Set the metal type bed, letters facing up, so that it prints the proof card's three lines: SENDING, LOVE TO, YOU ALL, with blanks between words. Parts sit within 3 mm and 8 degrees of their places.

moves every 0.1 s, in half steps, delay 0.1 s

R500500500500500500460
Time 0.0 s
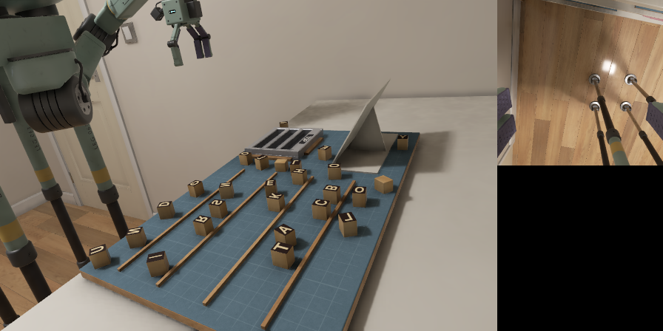C522 R462513476500600500462500407120e389487516

R505500493500504500460
R512500485500510500460
R525500467500522500460
R541500447500534500460
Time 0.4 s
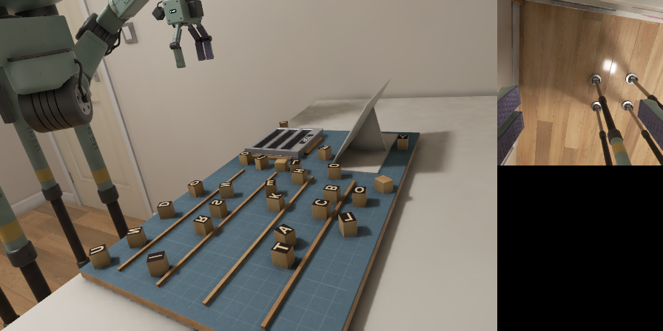C522 R463513474500600500459500409109e391487516

R556500425500548500460e592490487
R568500408500558500460e613488478
R576500398500564500460e626488465
R579502397501566498460e629496456
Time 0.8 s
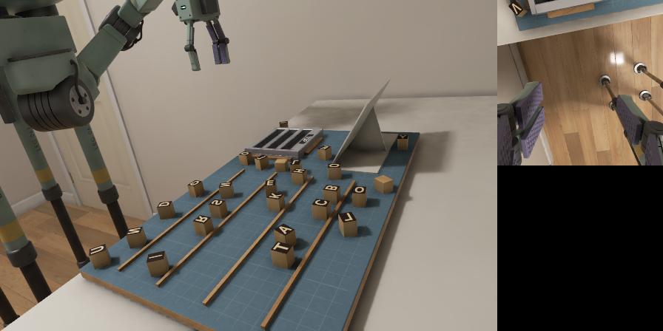C522 R476513457499600500428499431068e410485513

R579500395499568497467e624502448
R580500393499570497500e624504435
R579500395498568499500e614504427
R577500394499568497500e607506418
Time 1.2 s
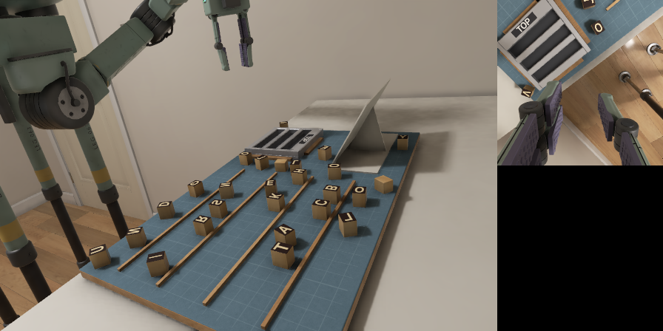C522 R493513435499600500403499474032e437484502

R577500396499566497500e596506412
R579500395499568497500e591508404
R579510397499566497500e582512400
R579524395499568497500e574518397
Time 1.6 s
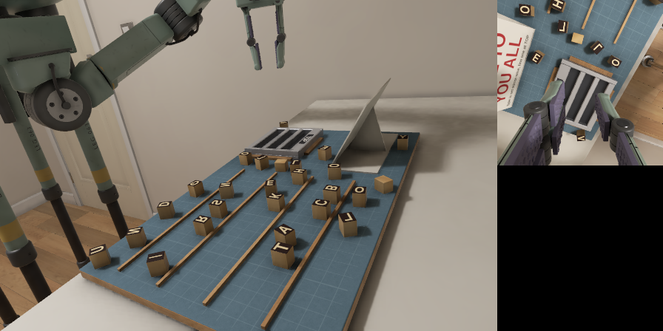C522 R509513413499600500403499523031e458486483

R582546394499568497500e565530398
R582572394499568497500e559540398
R582592394499568497500e554550394
R579600397499568497500e543552394
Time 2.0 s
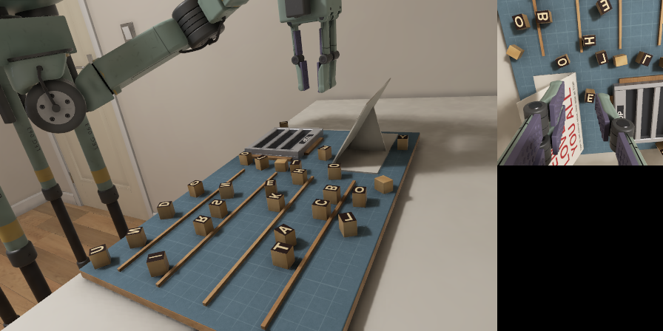C522 R526525390498600500425499566031e473491460

R571602405500562496500e532550401
R561594420500552496500
R547574441499540497500
R534552461499526497500
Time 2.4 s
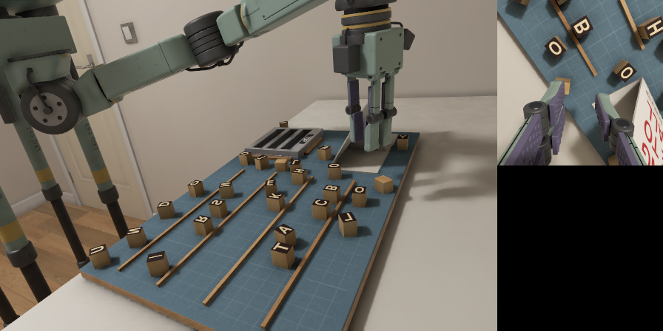C522 R540544372499600500459499591031e480501438

R520528482500514496500
R508510496
hold
hold
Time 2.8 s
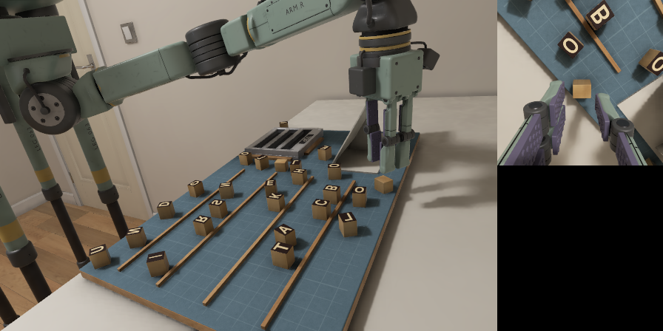C522 R543550368500600501467499594031e481505431

R500502500
R499510502
R500520504497498501500
R500526504
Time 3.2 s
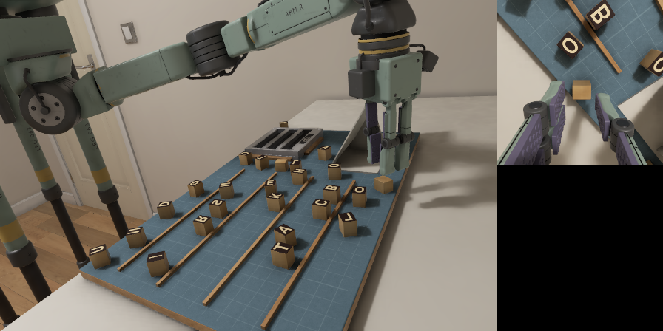C522 R543551368500600500467500594031e481506432

R501526503
R500524500
R500520500
R500510500
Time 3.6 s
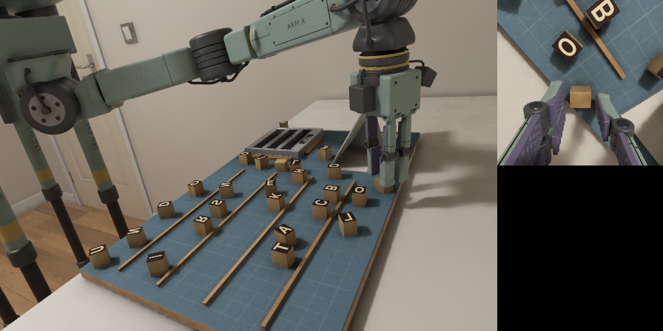C522 R543556368500600499466501594031e482509433

hold
hold
R500500500500500500483
hold
hold
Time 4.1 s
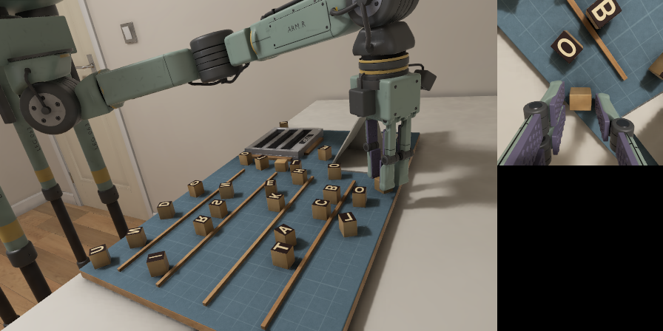C522 R543557368500600499466501594029e482510433

hold
hold
hold
hold
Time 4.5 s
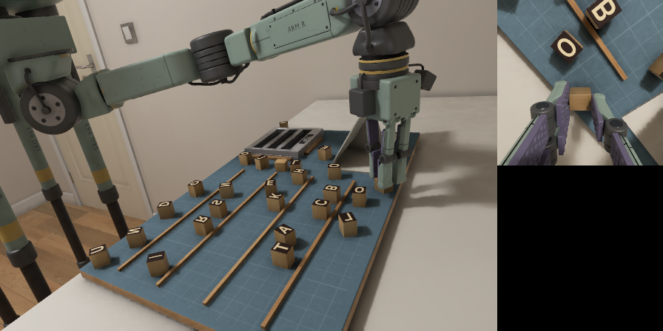C522 R543557368500600499466501594022e482510434

hold
R500500500500500500490
hold
hold
hold
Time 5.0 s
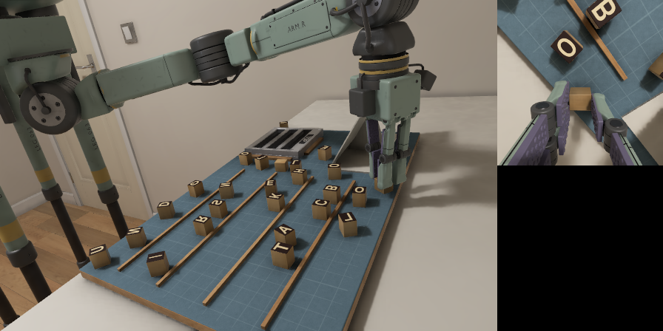C522 R543557368500600499466501594021e482510434

hold
R500484500
R500462500e498476493
R499432502e495460490
R497410509500498500500e492450493
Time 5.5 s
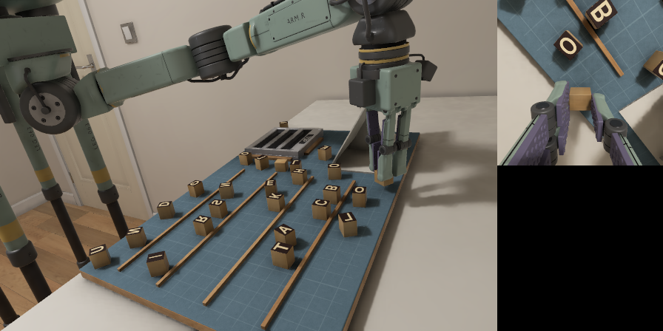C522 R543552368500600499466501594021e482508433

R488400527500494500500e489448513
R479394552500486500500e489446536
R468400582500478500500e481450574
R459408606501472503500
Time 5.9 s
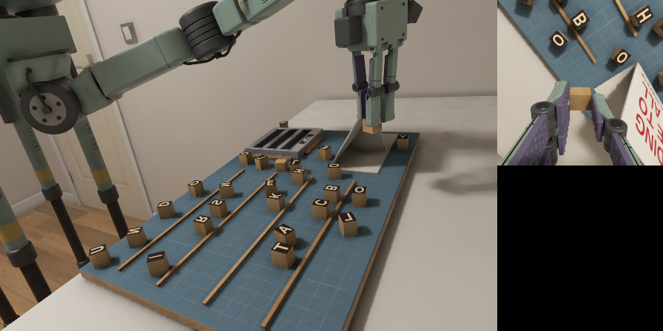C522 R540531376501600499460501592021e480497436

R453438621501470503500
R450470629501468503500e455476626
R448508634501466503500e443482637
R449540633500466504500e439502631
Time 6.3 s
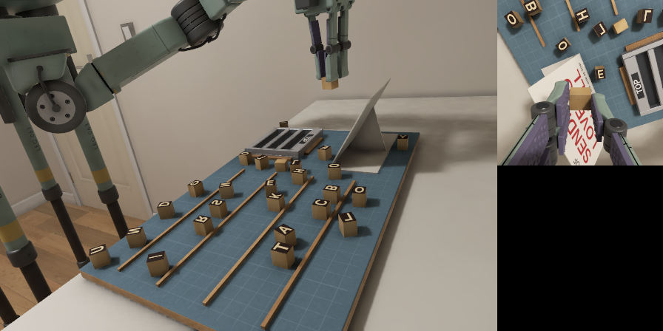C522 R530520402501600500440501580021e473490460

R450572631499464504500e435530630
R450592631499464502500e428548625
R453596615499470502500e432552603
R462586592501476503500e442544577
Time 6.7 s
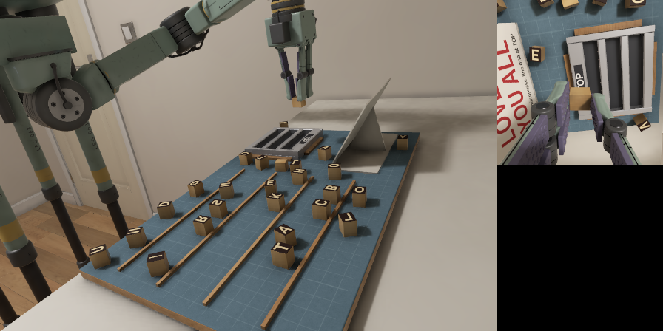C522 R519535429501600499422501563021e458494487

R474568565501484503500
R485540539500490500500
R493520519
hold
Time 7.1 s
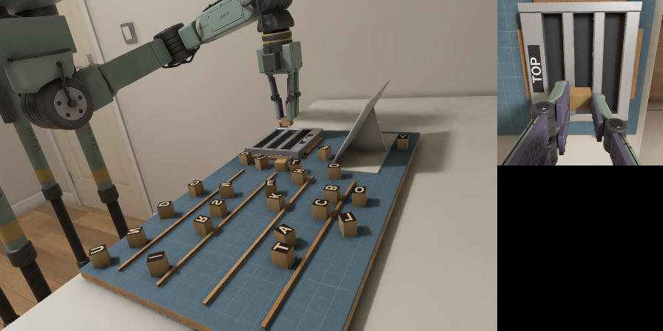C522 R514547441500600500416500554021e449502500

hold
hold
R498512499
R498524499501498503500
R497528501
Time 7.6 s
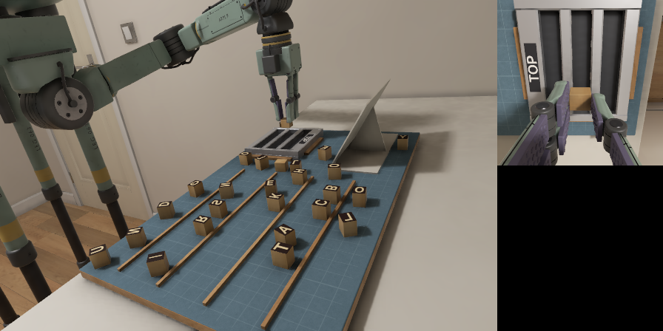C522 R514548441500600500416500554021e448503500

R500524500500500500500
R500520500
R500516500
R500512500e497496501
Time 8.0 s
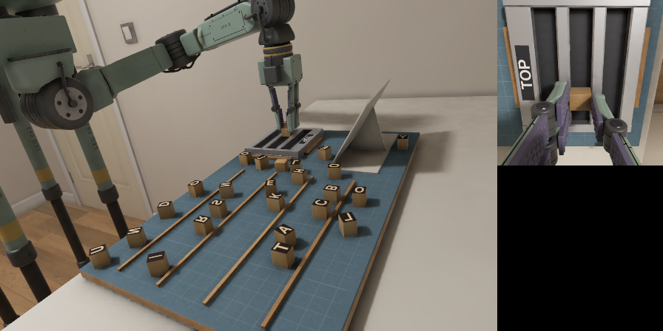C522 R514553441500600500416500554021e448506501

Re497496501
R500502500
hold
hold
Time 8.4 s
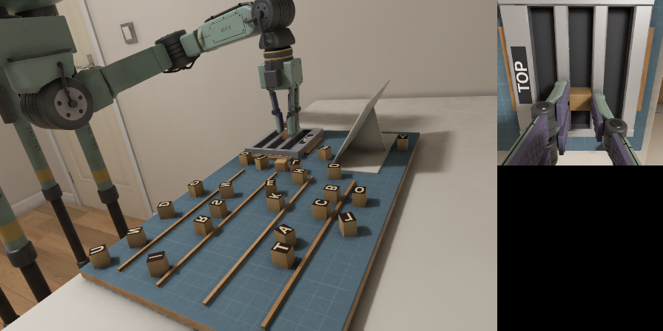C522 R514555441500600500416500554021e448506501

R500500500500500500510
R500500500500500500504
hold
hold
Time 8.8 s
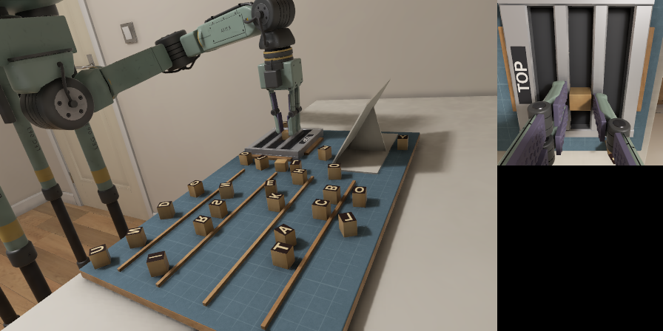C522 R514555441500600500416500554026e448506501

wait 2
R500486500
R500472500500498500505
R500474496500490500500
R497486490500478500500
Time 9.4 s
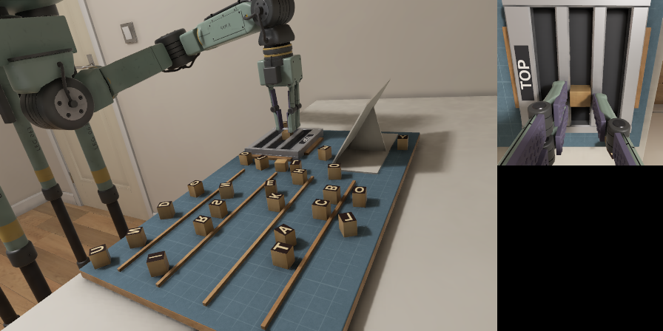C522 R514553441500600500416500554026e448505501

R495496483500458500500e505486493
R494498476500438500500e506478489
R493500467500416500500e509478486
R493502461500404500500e510478485
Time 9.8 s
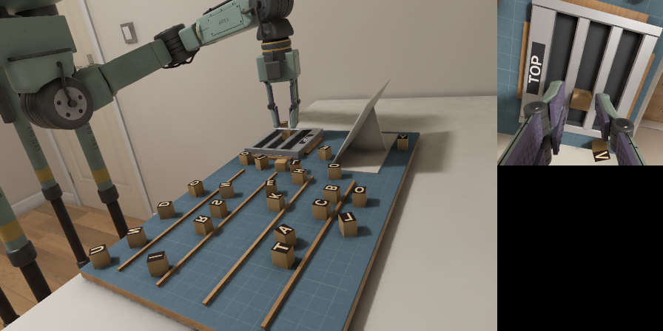C522 R513550438500600500404500527031e449502499

R492502459500394500500e511472481
R492500459500394500500e511472481
R492500459500392500500e512472479
R492502459500394500500e510472478
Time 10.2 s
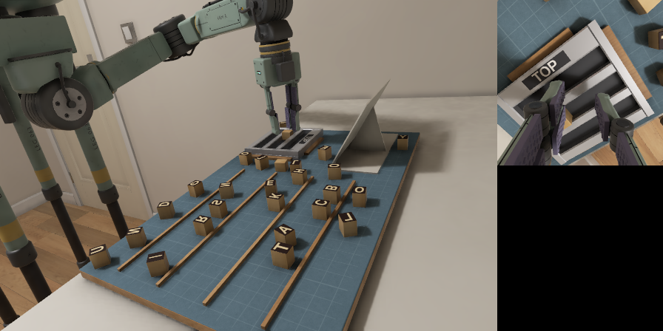C522 R512550429499600500411500455031e451496496

R492502459500394500500e508468477
R492500459500392500500e514486480
R492500459501390498500e517500483
R491502460500394500500e515496482
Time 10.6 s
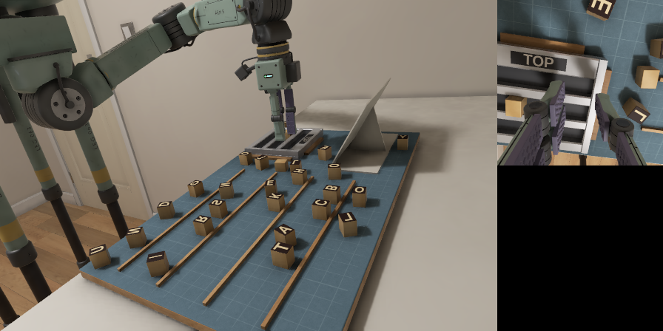C522 R510551420499600500469500405031e454491491

R492500459498394499500e518502481
R492500459498394499500e518500479
R492502459500394500500e517496477
R491502460500396500500e519504477
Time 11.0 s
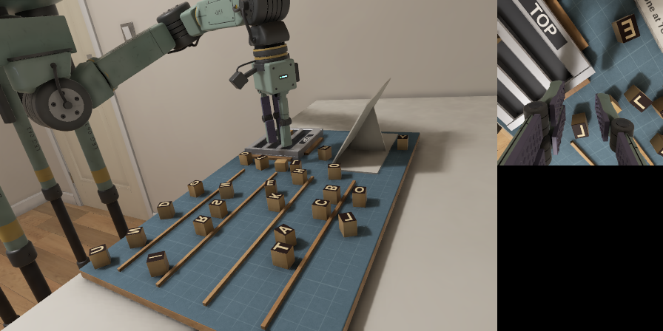C522 R508551412500600500544500410031e458491487

R492500465501408498500e516502480
R494500470500422500500e511492481
R497500480500446500500e506486485
R498500489498466499500e501490492
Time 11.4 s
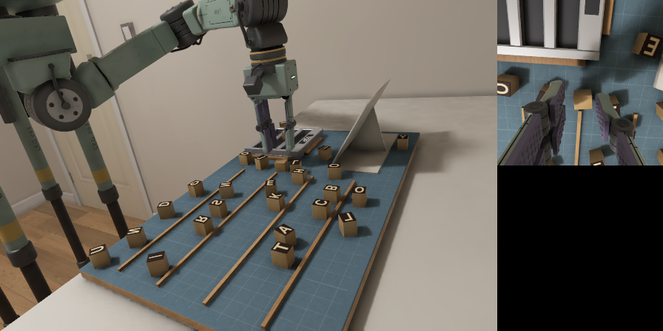C522 R507551404500600500590501457031e461490482

hold
R500500500500496500500
R500500500
hold
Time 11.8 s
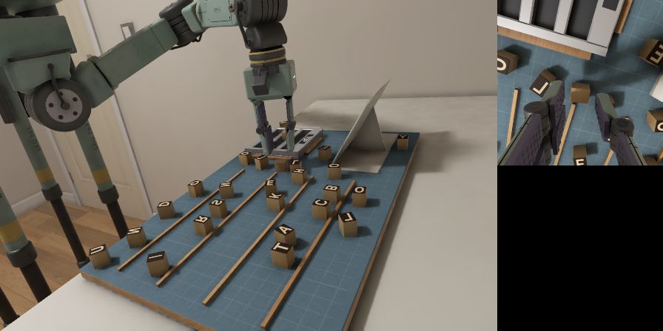C522 R506551403500600500596500471031e461489481

R500502500
R500508500
R500516500
R501520498
R501520498
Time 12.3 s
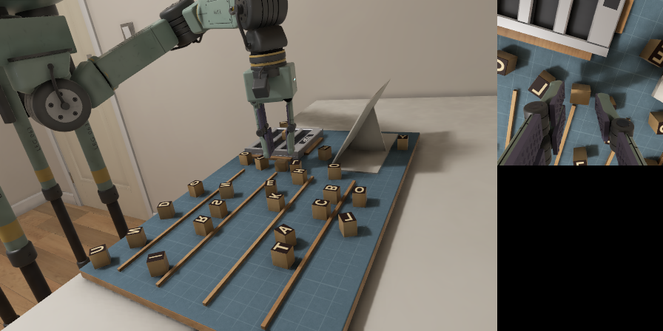C522 R506553403500600500596500471031e461489481

R500518500
R500516500
R500510500
hold
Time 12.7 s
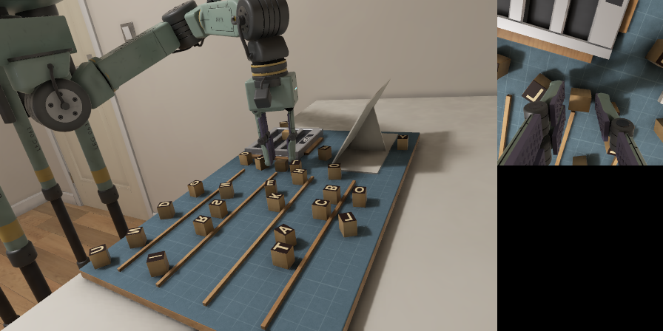C522 R506557403500600500596500471031e462491481

hold
R499500502500500500483
hold
R500500500
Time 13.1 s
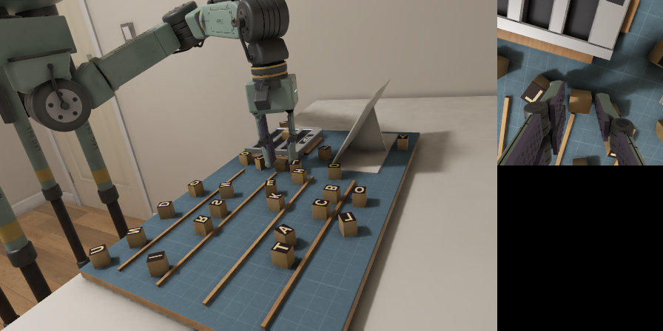C522 R506557403500600500596500471030e462492481

hold
hold
hold
hold
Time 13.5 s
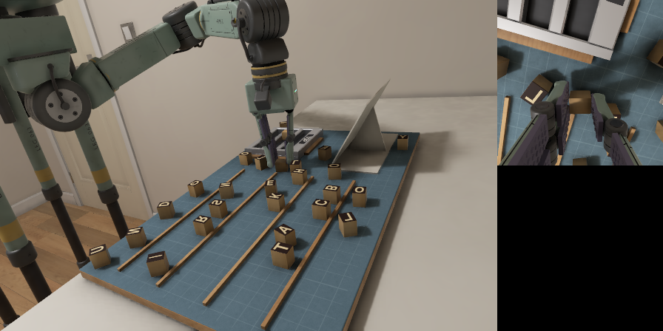C522 R506557403500600500596500471022e462492481

hold
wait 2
R500484500
R499464502
R500448513500502500500e493496508
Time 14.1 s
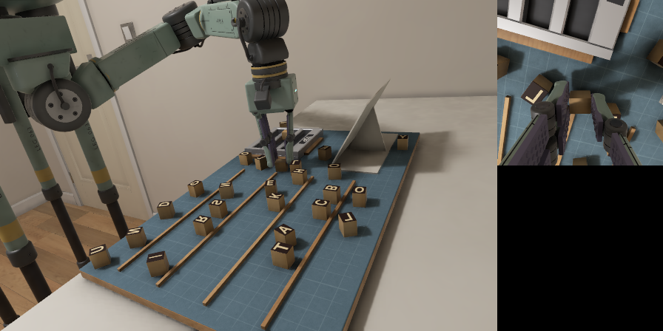C522 R506556403500600500596500471021e462491481

R498446527500506500500e489508519
R497466554500510500500
R496488580500516500500
R495500607500522500500
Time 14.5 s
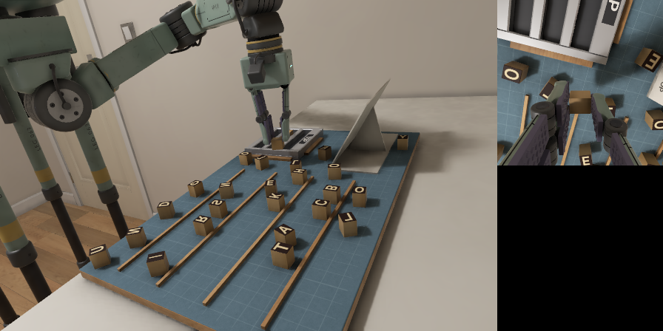C522 R506546408500600500595500467021e459492485

R494502619502524501500e435518572
R494504615502522501500e430500562
R495504594502518501500e440496546
R497504565502514501500e462502529
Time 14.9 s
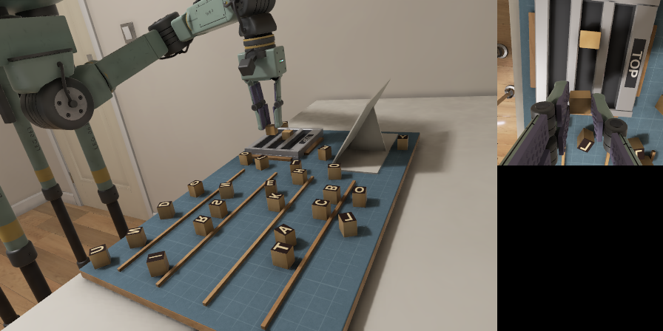C522 R505546429501600500589499454021e445495500

R498502540502508501500e477502517
R499500519
hold
R500500500500500500500
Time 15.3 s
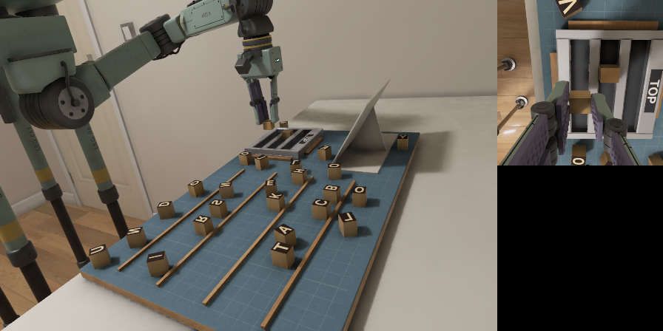C522 R504547442500600500585500447021e439495504

hold
R500502500
R501514498499502502500
R501528498
R501530498
